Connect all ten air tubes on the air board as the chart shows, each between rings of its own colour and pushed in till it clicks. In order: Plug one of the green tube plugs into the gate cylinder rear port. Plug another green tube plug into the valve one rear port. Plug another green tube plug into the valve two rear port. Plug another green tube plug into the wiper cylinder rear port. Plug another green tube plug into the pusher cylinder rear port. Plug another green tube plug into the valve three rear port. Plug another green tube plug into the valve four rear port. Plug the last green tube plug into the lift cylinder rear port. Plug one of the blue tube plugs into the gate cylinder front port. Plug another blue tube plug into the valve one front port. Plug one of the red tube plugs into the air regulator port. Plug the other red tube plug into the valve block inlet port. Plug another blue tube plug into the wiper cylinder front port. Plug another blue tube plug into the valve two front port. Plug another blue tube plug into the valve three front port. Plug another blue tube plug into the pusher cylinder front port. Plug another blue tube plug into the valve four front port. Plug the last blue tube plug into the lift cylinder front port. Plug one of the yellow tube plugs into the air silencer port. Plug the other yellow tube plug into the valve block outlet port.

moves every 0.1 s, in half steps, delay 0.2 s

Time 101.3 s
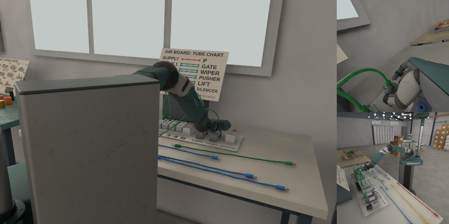C517 R568611556501543590600499499011t518528607i517565608m507544569e496532458

R471474447499502502500
R458468438499502502500
R450462432498502508500
R452454441490506529500
R457452451483512548500
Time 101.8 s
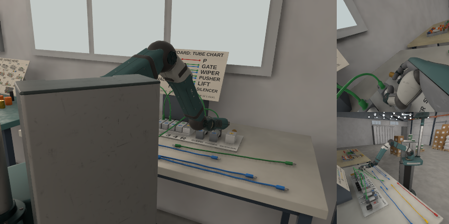C517 R559603540502544590600502496010t518529606i518565608m507543574e491514451

R458456454479518558500
R454464452476520560500
R452480448472522558500
R450496447471526555500
R452510448470528554500
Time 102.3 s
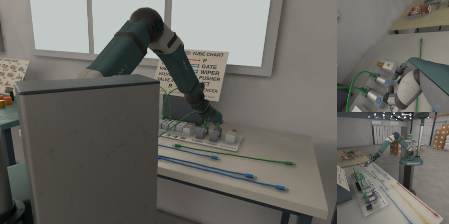C517 R547593525491558581585546476010t518529606i518565608m507543574e480494438

R455518450467528550500
R463516457471524541500
R470510465475520529500
R482506480484512519500
hold
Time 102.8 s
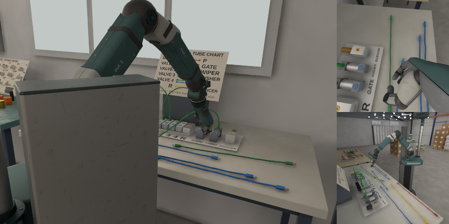C517 R535597512483572567551565443010t518529606i518565608m507543574e478491436

hold
R500500500
B500500500
B505500506
B515500516
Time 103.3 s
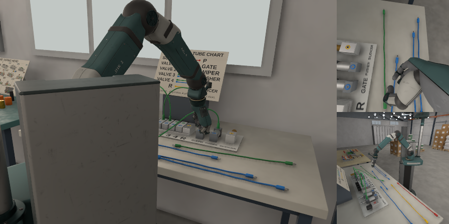C517 R535597512482573566549565442010t518529606i518565608m507543574e478492437

B527500524
B538501529
R499500502 B546501538
R496500502 B553501547
B559502554
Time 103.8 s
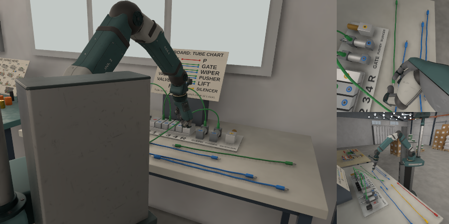C517 R508597534474573563556565449010t518529606i518565608m507543574e461492453

B564502561
B565502563
B565502565
B563502565
B560502562
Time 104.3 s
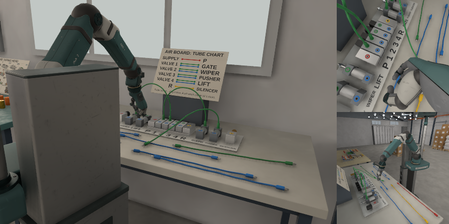C517 R448597569460573555567565463010t518529606i518565608m507543574e422492479

B553502557
B545501549
B537501539
B527500530
B516500518
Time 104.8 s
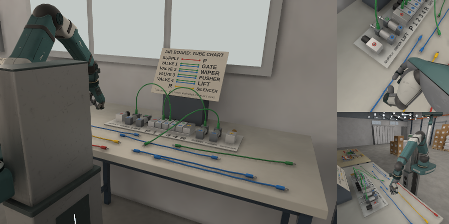C517 R394597586450573546573565477010t518529606i518565608m507543574e386492493

R505498499
B494500503
B484500503
B475499505
R501500498 B467499506
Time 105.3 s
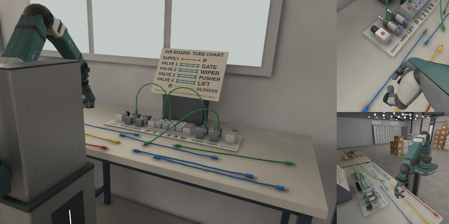C517 R390597586448573545574565479010t518529606i518565608m507543574e383492493

B459499505
B452499505
B445499505
B440499505
B436499505
